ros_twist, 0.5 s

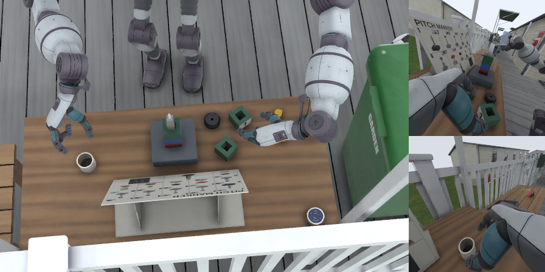R 721 -160 107, 43 41 -81, 68 -73 0, 48, tips 22 11 154, 21 105 154, 9 54 93. L 577 402 100, -51 -49 -71, -70 71 0, 48, tips 22 -11 153, 21 -104 155, 9 -55 93. Camera 1290 356 1804, -35 -6 -93, -14 99 -1

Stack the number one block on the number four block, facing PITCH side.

right_twist: {linear: {x: 0.000, y: 0.000, z: 0.000}, angular: {x: 0.00, y: 0.00, z: 0.00}}
right_gripper: {position: 0.048}
right_thumb: {thumb_x: 0.000, thumb_y: 0.000, thumb_z: 0.000}
right_index: {index_x: 0.000, index_y: 0.000, index_z: 0.000}
right_middle: {middle_x: 0.000, middle_y: 0.000, middle_z: 0.000}
left_twist: {linear: {x: -0.044, y: -0.044, z: -0.065}, angular: {x: 0.02, y: 0.00, z: 0.00}}
left_gripper: {position: 0.048}
left_thumb: {thumb_x: 0.000, thumb_y: 0.000, thumb_z: 0.000}
left_index: {index_x: 0.000, index_y: 0.000, index_z: 0.000}
left_middle: {middle_x: 0.000, middle_y: 0.000, middle_z: 0.000}
